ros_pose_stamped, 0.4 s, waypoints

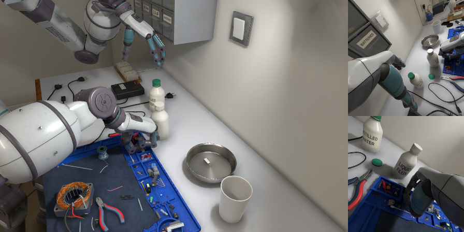R 613 66 7, 2 1 -100, 78 63 2, 0, tips 24 46 133, 28 70 136, 9 54 83. L 508 320 215, 0 0 -100, -100 0 0, 119, tips 21 14 152, 30 -130 154, 6 -130 154. Camera 886 -472 560, -24 78 -57, 95 31 2
right_pose: {position: {x: 0.6133, y: 0.0655, z: 0.0072}, orientation: {x: 0.432, y: 0.902, z: 0.010, w: 0.006}}
right_gripper: {position: 0.0000}
right_thumb: {thumb_x: 0.0240, thumb_y: 0.0459, thumb_z: 0.1330}
right_index: {index_x: 0.0278, index_y: 0.0697, index_z: 0.1355}
right_middle: {middle_x: 0.0087, middle_y: 0.0539, middle_z: 0.0833}
left_pose: {position: {x: 0.5085, y: 0.3203, z: 0.2145}, orientation: {x: -0.707, y: 0.707, z: 0.000, w: 0.000}}
left_gripper: {position: 0.1190}
left_thumb: {thumb_x: 0.0214, thumb_y: 0.0135, thumb_z: 0.1519}
left_index: {index_x: 0.0300, index_y: -0.1296, index_z: 0.1536}
left_middle: {middle_x: 0.0058, middle_y: -0.1301, middle_z: 0.1545}

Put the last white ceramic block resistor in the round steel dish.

right_pose: {position: {x: 0.6147, y: 0.0642, z: 0.0231}, orientation: {x: 0.432, y: 0.902, z: 0.010, w: 0.007}}
right_thumb: {thumb_x: 0.0250, thumb_y: 0.0490, thumb_z: 0.1316}
right_index: {index_x: 0.0283, index_y: 0.0657, index_z: 0.1337}
right_middle: {middle_x: 0.0088, middle_y: 0.0549, middle_z: 0.0813}
left_pose: {position: {x: 0.5087, y: 0.3202, z: 0.2144}, orientation: {x: -0.707, y: 0.707, z: 0.000, w: 0.000}}
